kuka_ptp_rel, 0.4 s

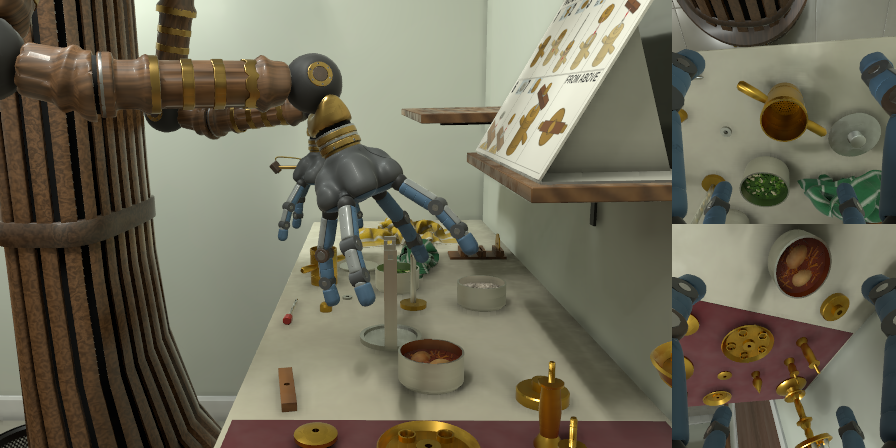R joints -78 -40 60 112 16 -72 46, 559 -401 976, 40 -13 -91, 86 -28 42, 195, tips 0 -110 179, 109 0 179, 0 109 179, -109 0 179. L joints -20 -21 7 117 4 -96 -31, 368 190 914, -1 -2 -100, -71 70 -1, 195, tips 0 108 180, 110 0 178, 0 -109 179, -111 0 178. Torso joints 648. Camera 588 -1237 1209, -13 97 -19, 99 13 -2

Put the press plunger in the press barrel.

L: PTP_REL {A1 -0.07, A2 -0.11, A3 -0.24, A4 0.20, A5 -0.17, A6 0.35, A7 0.28}
L: GRIP(185.5)
L: SET_thumb({thumb_x 0.0, thumb_y -14.8, thumb_z 0.0})
L: SET_index({index_x -7.4, index_y 0.0, index_z 0.1})
L: SET_middle({middle_x 0.0, middle_y 7.5, middle_z 0.2})
L: SET_ring({ring_x 7.5, ring_y 0.0, ring_z -0.2})
